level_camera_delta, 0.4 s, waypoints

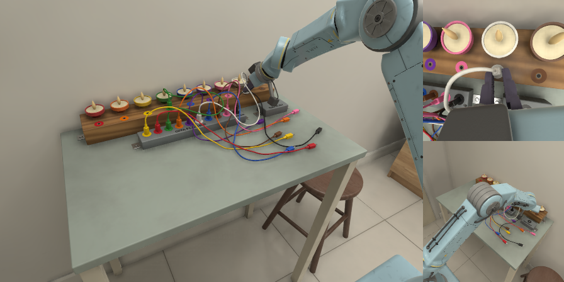R 131 385 822, -43 77 48, 74 -1 68, 14. Base. Camera 1244, 1 60 80, 100 -2 0

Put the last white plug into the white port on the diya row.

R500498499497500497511 B500500500
